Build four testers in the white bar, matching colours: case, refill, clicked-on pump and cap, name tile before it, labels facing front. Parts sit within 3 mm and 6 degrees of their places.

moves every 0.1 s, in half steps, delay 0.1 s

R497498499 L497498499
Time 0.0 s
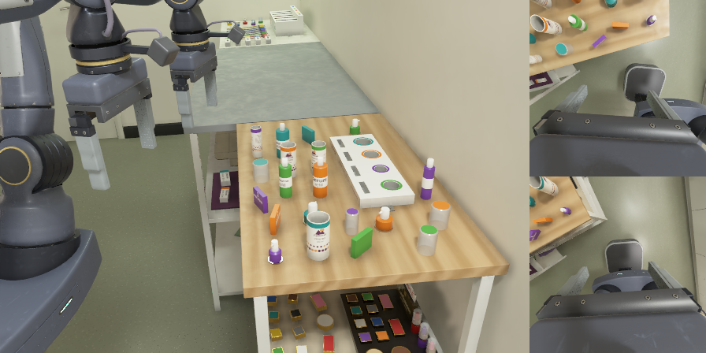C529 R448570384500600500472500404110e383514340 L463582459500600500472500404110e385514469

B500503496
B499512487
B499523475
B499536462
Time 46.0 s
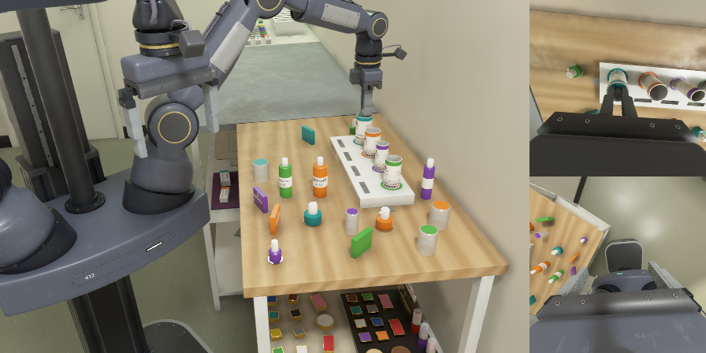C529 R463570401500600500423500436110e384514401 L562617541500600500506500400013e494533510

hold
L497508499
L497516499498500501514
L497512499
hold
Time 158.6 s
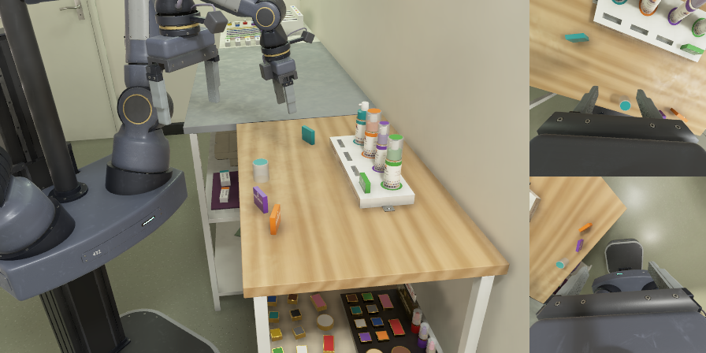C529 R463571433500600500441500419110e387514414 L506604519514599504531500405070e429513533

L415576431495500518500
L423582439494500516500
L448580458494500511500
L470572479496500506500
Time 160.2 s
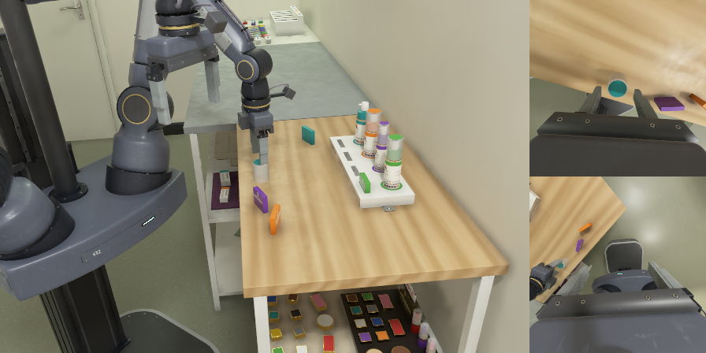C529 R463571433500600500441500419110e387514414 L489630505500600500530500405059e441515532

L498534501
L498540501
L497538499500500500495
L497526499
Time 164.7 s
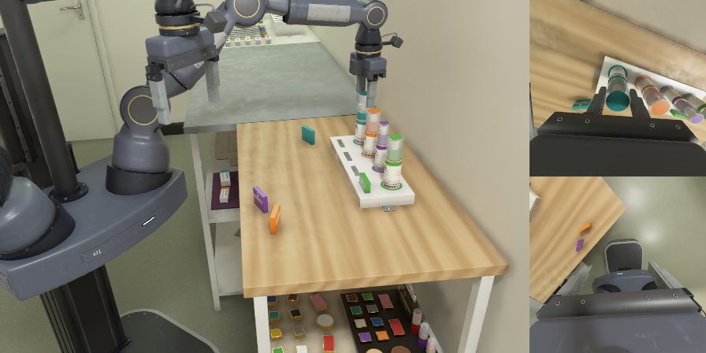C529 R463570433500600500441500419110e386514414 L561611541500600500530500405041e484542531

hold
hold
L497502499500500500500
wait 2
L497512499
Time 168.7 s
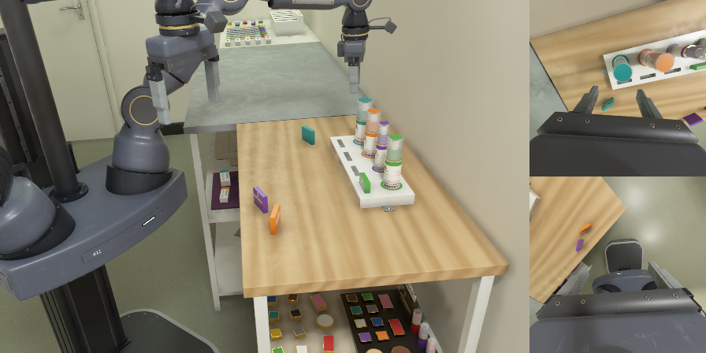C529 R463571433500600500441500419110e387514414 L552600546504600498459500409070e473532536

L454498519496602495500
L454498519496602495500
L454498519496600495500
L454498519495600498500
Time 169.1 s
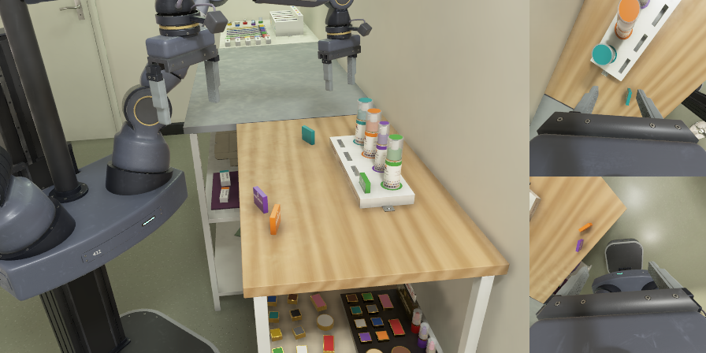C529 R463571433500600500441500419110e387514414 L544600549504600493412500452070e466529539

L452502520494602501500
L452510520494600501500e484502523
L452532520494600501500
L451556523494602501500
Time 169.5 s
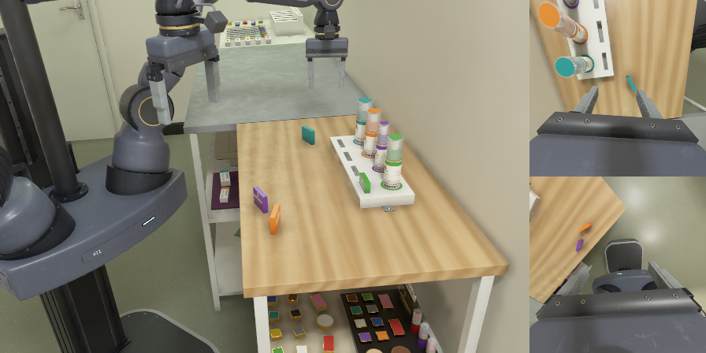C529 R463571433500600500441500419110e387514414 L535602553497599488403500523070e462528543

L453578522496598502500
L455588521497594503500
L464588517497572503500
L475582512499548503500
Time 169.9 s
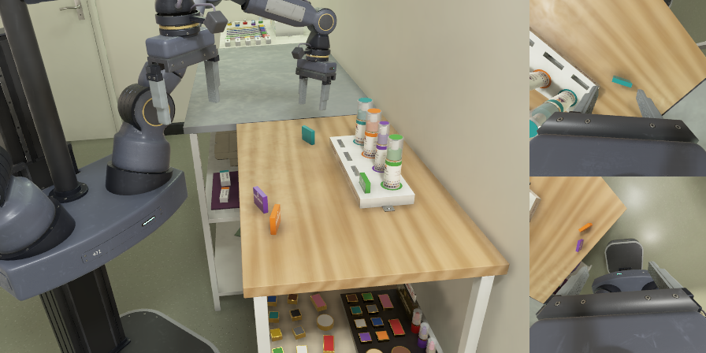C529 R463571433500600500441500419110e387514414 L526619558487599490440500580070e462531548

L487556506500524500500
L494532501
L498510501
L498502501
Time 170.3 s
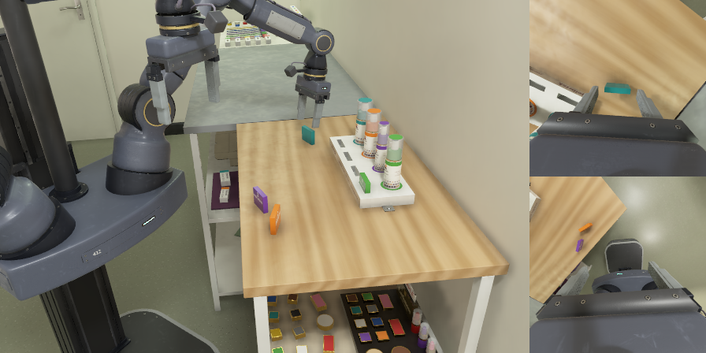C529 R463571433500600500441500419110e387514414 L523630559485599492453500588070e464535551

hold
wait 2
L497504499
L497510499500502500500
L497524499
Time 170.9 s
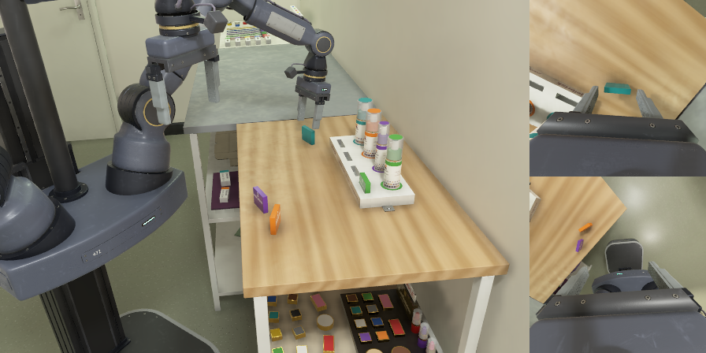C529 R463571433500600500441500419110e387514414 L524631559485599492453500588070e465535551

L497534499500500500460
L497528499500500500460
L497516499500500500460
L498506501500500500460
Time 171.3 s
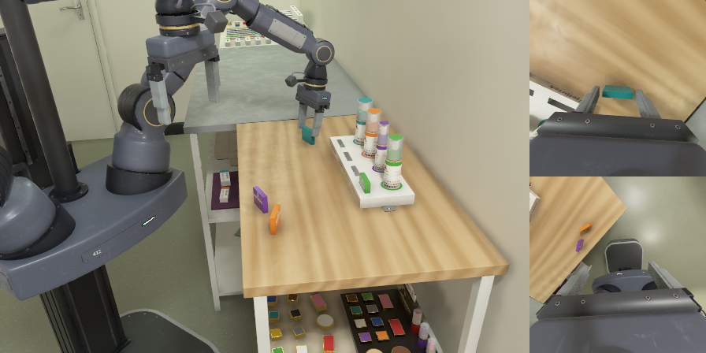C529 R463571433500600500441500419110e387514414 L524637559485598492454500589059e467537552

L498502501500500500460
L498502501500500500490
L498502501500500500490
L498502501500500500490
hold
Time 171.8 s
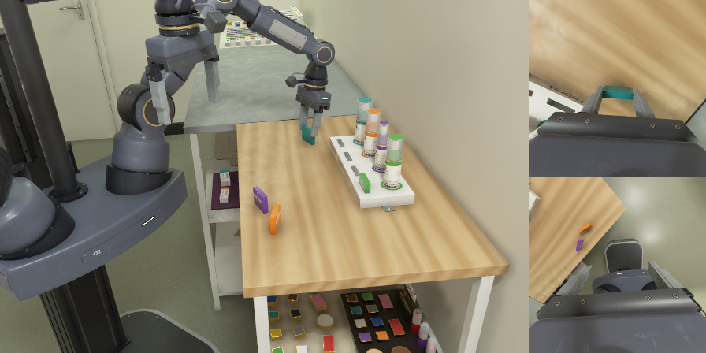C529 R463571433500600500441500419110e387514414 L524637559484598492454500589053e467538552

hold
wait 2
L499488498501490497500
L503472492501476497500
L510442484500450500500
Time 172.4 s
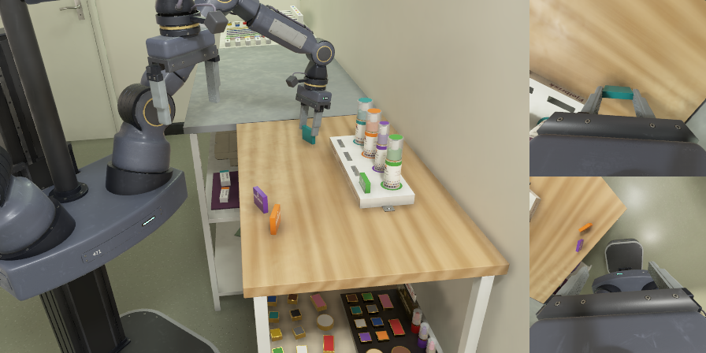C529 R463571433500600500441500419110e387514414 L524636559485599491449500586053e467538552

L518424476500424500500
L525438473500408500500
L527466472500402500500
L527488472498398501500
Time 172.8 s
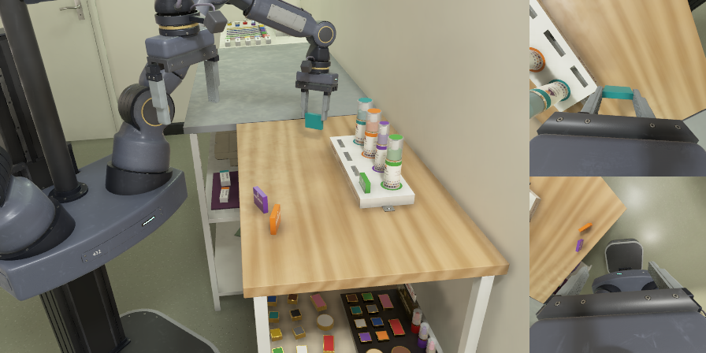C529 R463570433500600500441500419110e387514414 L529624554492599485411500546053e464533548

L527494472499398498500
L526498475499400498500
L526498475500398500500
L527498477500400500500
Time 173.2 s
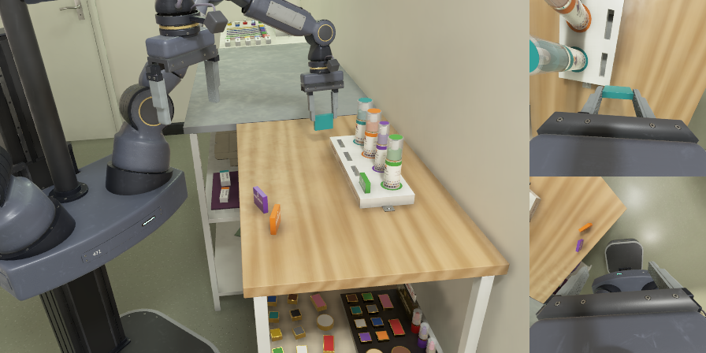C529 R463571433500600500441500419110e387514414 L535624549505598483404500474053e464530544

L527496477500400500500
L525498477499400498500e502492481
L525498477499398498500
L523498478500402500500
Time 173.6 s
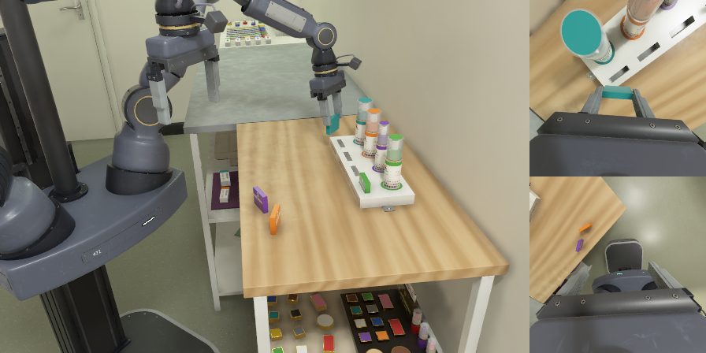C529 R463571433500600500441500419110e387514414 L541624544515598491445501416053e464528539

L521498479500406500500
L517504484499428498500
L507514492499456498500
L501522497500480500500
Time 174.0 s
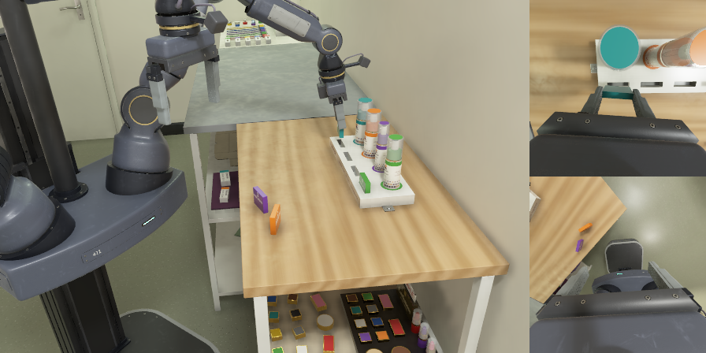C529 R463571433500600500441500419110e387514414 L546625540518598501503500400053e467527533

L497522499
L497512499500498500500
L497504499
hold
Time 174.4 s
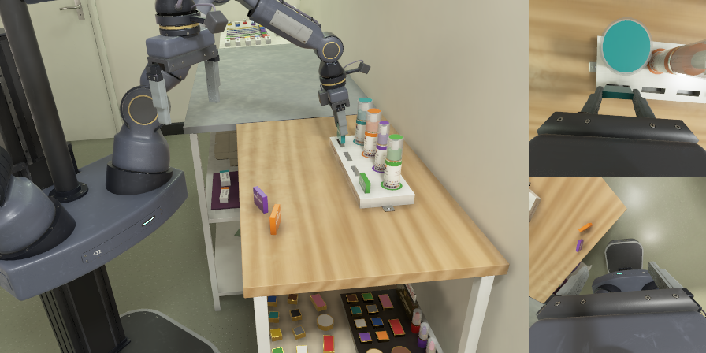C529 R463571433500600500441500419110e387514414 L546628540518598502507500400053e469528533

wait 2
L497500499
L497506499498500501500
L497510499
L498510501
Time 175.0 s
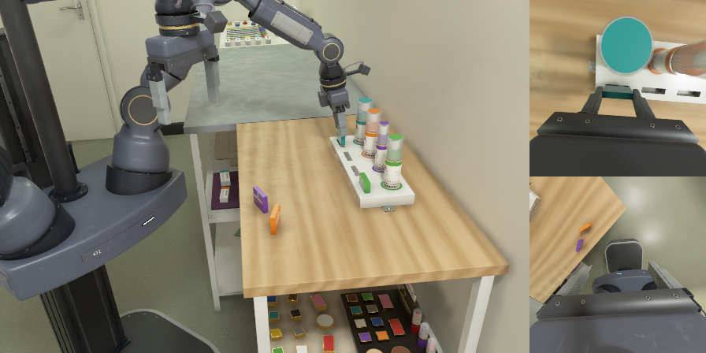C529 R463571433500600500441500419110e387514414 L546630540517598501507500400053e469529533

L497512499
L496514500
L497514499
L498514501
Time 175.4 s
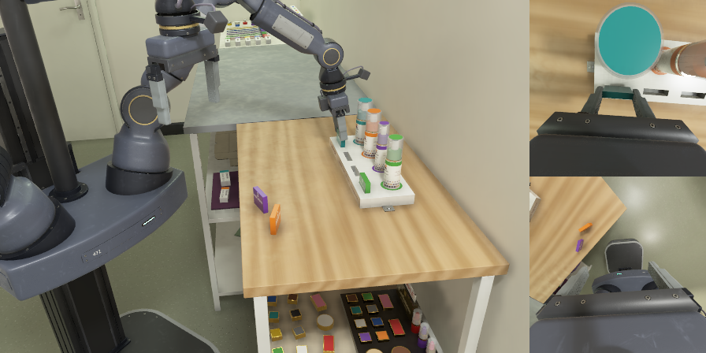C529 R463571433500600500441500419110e387514414 L546633540518598501507500400053e471530533

L497512499
L497508499
hold
L497500499
